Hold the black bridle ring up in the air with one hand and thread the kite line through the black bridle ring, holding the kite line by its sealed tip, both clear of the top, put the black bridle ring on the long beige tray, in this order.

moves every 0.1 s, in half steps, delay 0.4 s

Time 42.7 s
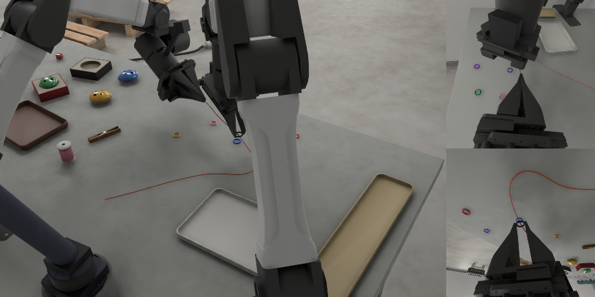C538 R503628429492597523413504451017 L481615442560552439425512435000

R536358412523478500500 L410366440505492472500
R539356415524478501500 L415370447510492470500
R540358416525478500500 L422380460514490472500
R543354433531478500500 L449414484518490476500
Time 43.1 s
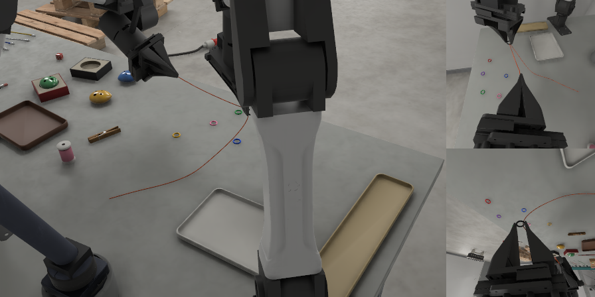C538 R509610419490594532416509446017 L470599437568548445429524434000

R545360451537478497500 L480456506520490486500
R549424456525482497500 L526518511513492501500
R556502451507484496500 L564574506503494517500
R563576441486488494500 L595612495499496530500
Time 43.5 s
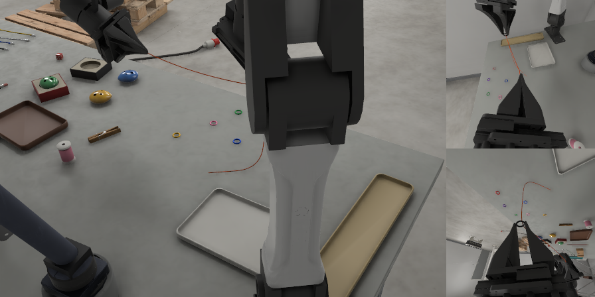C538 R514593409488590542420516442017 L460583431575543451435536433000

R571630433472490495500 L617636480496498538500
R576648434466492495500 L627638482498498542500
R580640438472494495500 L630632487502496541500
R580632444473494493500 L626626489503494540500
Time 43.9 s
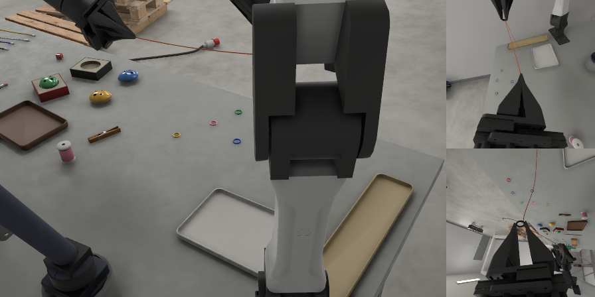C538 R522580404487583554423526442017 L460581431578544455438542433000

R580630444474494492500 L623624486503494540500
R580636444473494493500 L623620486503494540500
R583644441472494495500 L621618485503496540500
R583640441474494495500 L614622478499496544500
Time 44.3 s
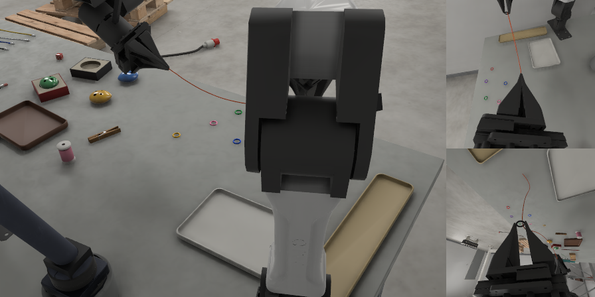C538 R532601394488593535423514438017 L475597425568554451430529435000

R577632444479494496500 L609628472498498548500
R562612443483494497500 L609628469499500544500
R549590444487496499500 L607622471500502537500
R533566457 L583598475
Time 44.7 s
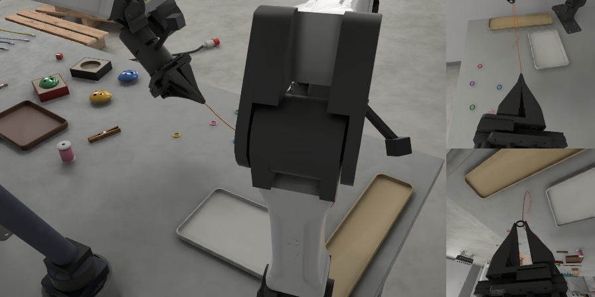C538 R541618385489597522422506437017 L490612421557564449425516435000

L552570484
hold
hold
hold
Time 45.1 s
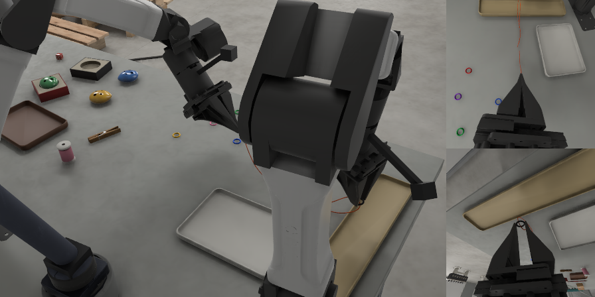C538 R548633376488599513422499437017 L505626417546571447422504437000

R508510497499498499500
hold
R506510494
R504518496 L500516503503498506500
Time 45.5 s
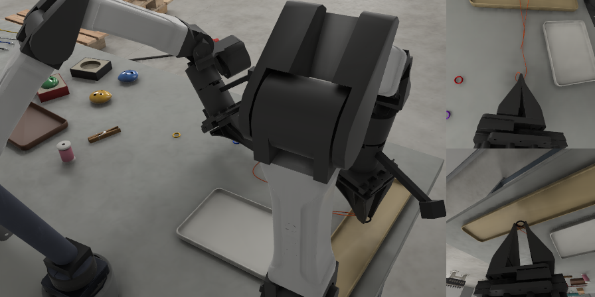C538 R550636374489599512423499437017 L509632415542574447422500437000

R504532501501500501500 L496526501506498511500
R504542501503500503500 L494538503509498514500
R500548497 L494546503511498517500
R499546493500500506500 L500552506514498517500
R497540494499498504500 L509556508519498513500
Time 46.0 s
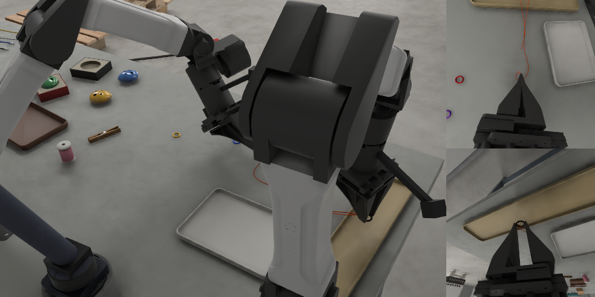C538 R550636374489599512423499436017 L510632415542574447422500437000

R500530503 L516556510518498510500
R509520514501498501500 L517554508517498508500
R514512520 L520544508514500506500
R514506520 L518534507
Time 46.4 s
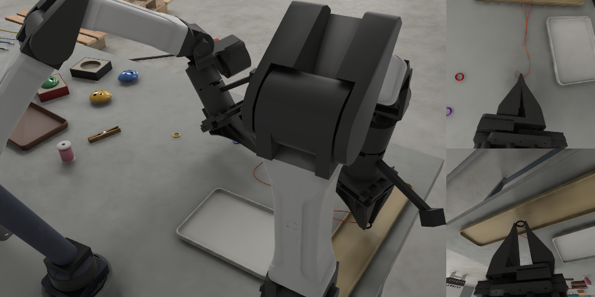C538 R550641373488599512423498437017 L509634416540577451423500436000

hold
R513506518506498500500 L513520504507500501500
hold
hold
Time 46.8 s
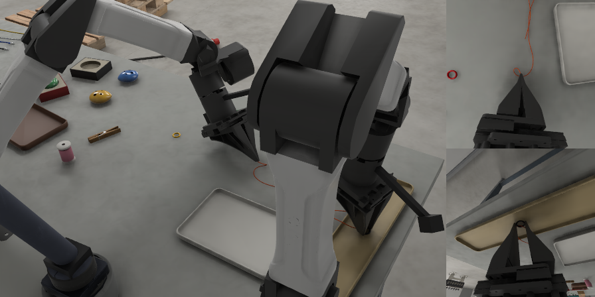C538 R550643373487599511423497437017 L510640416537581455423500436000

R511506517507498499511 L510514501504500501516
hold
hold
hold
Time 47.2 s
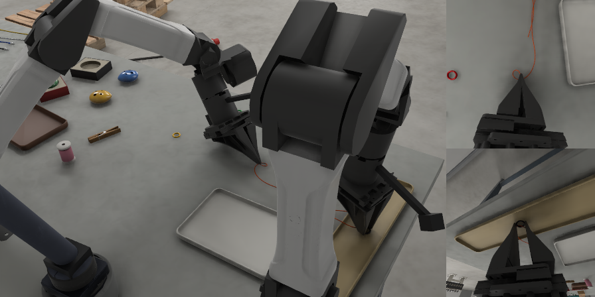C538 R550643374487599510423496437017 L510641417536582456423500436000

R503492506501500501500 L504498499503500500500
R493464487499500504500 L494462494503502500500
R480436472493500507504 L480438492504502501506
R467412459492500509500 L457424492501502504500
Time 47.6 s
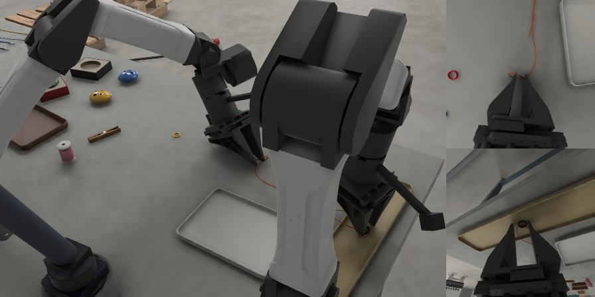C538 R551643374487599511423497436028 L510641417536582457423501436016

R457394452493502507506 L440404489500502506512
R448388444 L428382482496502501500
R444390440497502506507 L418378478493502501511
R450392445504502501500 L416382477493500499500
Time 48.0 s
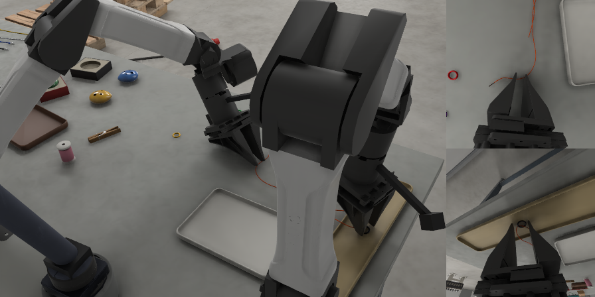C538 R550641373486599509423495437032 L509640417535583456423500437022

R459402459507502499500 L425398482494500497500
R470426473 L445422485
R479450485
R484474490501500501500
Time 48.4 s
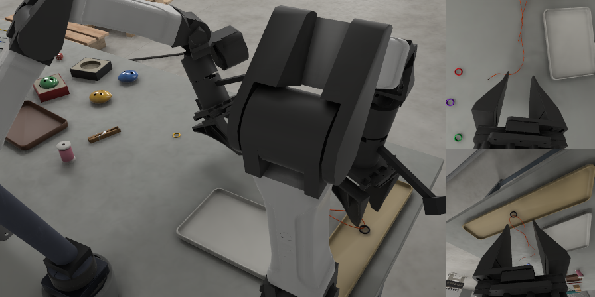C538 R546627368486599509423495437045 L503627415535583457422500437045

hold
hold
hold
hold
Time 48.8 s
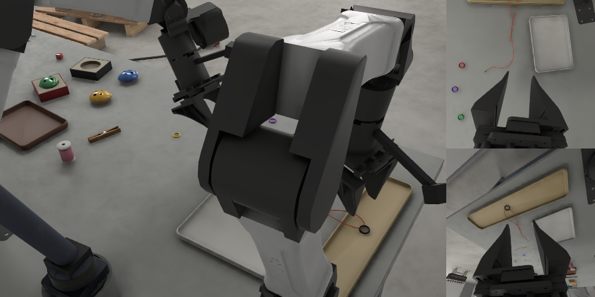C538 R543618364488598513423499437045 L496616414537582457423501437045

hold
hold
hold
hold
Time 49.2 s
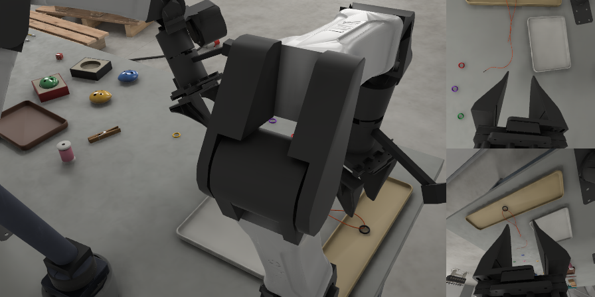C538 R542618363487599512423498437045 L496616413536582456423500437045

hold
hold
hold
hold
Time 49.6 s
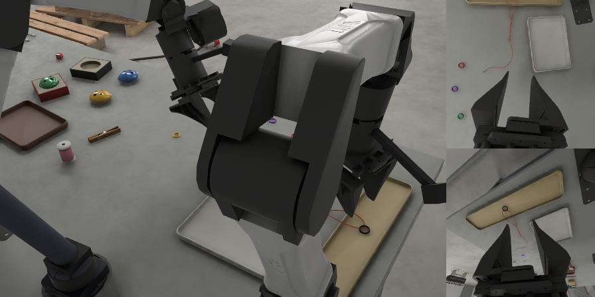C538 R542618363487599512423498437045 L496616413536582456423500437045

hold
hold
hold
hold
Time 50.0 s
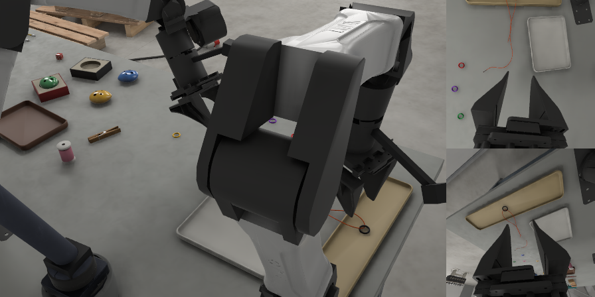C538 R542618363487599512423498437045 L496616413536582456423500437045

done
